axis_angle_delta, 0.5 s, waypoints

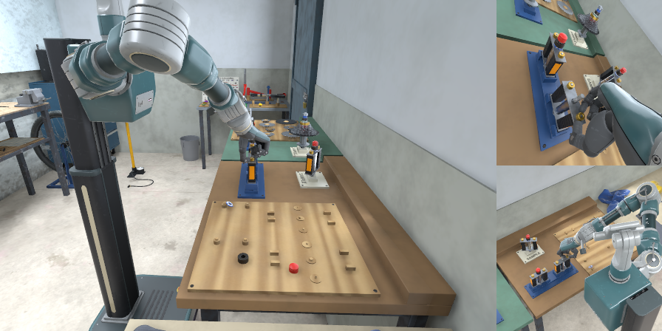R 455 -27 104, 0 -1 -100, 64 77 -1, 7, tips 17 31 106, 18 63 108, 6 44 70, -10 40 61, -22 40 55. Base. Camera 498 -869 440, -6 92 -38, 100 7 1

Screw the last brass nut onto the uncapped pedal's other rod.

position: 0.3 0.1 0.1; rotation: 0.03 -0.03 1.00 8.4; gripper: 0.7; thumb: 0.0 0.0 0.0; index: 0.0 0.0 0.0; middle: 0.0 0.0 0.4; ring: 0.0 0.0 0.3; little: 0.0 0.0 0.3
base: 0.0 0.0 0.0
